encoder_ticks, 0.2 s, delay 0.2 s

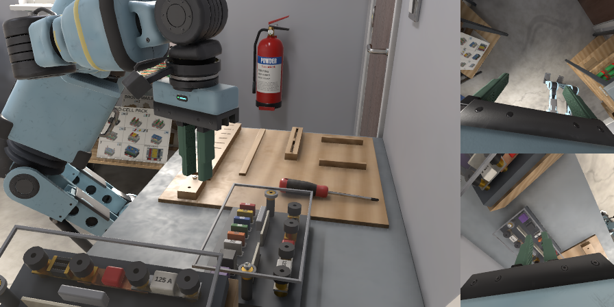R joints 99 118 -60 72 -83 102 101, 157 -786 994, 0 -1 -100, -58 81 -1, 19. L joints 12 119 37 112 121 -92 37, 418 369 1046, 0 0 -100, 0 -100 0, 110. Torso joints 336. Base. Camera 31 -1338 1255, 28 88 -39, 95 -30 0
3176,3392,1364,2863,1099,3207,3203,19,2187,3404,2471,3326,3422,1000,2472,110,336,0,0,2048

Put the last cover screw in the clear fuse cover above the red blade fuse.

3234,3533,1248,3194,1164,3114,3192,19,2187,3404,2470,3326,3422,1001,2472,110,336,0,0,2048
